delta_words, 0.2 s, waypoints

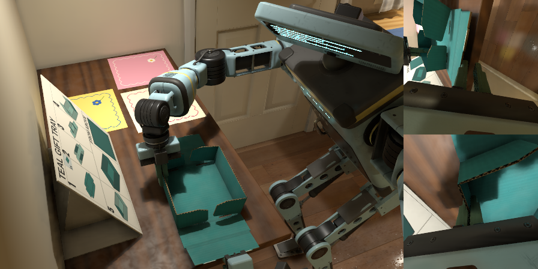R -92 791 724, 11 97 -24, 95 -3 31, 2. L 77 808 481, -23 58 78, 18 81 -55, 13. Base. Camera 823, 1 65 76, 100 -2 0

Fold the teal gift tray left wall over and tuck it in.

R right 1 down 4 tipaway 0 close 2 L left 3 up 19 away 6 tipaway 0 open 1 B500500500
